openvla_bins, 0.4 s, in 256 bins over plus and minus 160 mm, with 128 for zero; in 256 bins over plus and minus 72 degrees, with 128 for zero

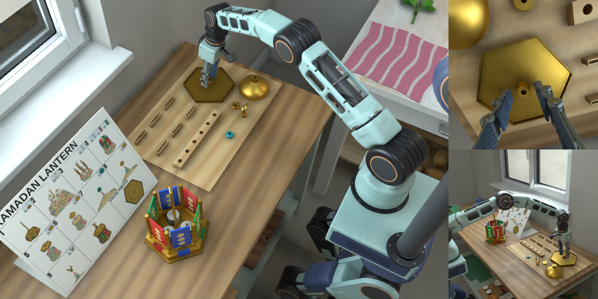R -52 -253 1645, -13 53 84, -51 69 -51, 42. Base. Camera 1242, 1 -59 -81

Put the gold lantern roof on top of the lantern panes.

128 130 131 128 128 128 0 128 128 128
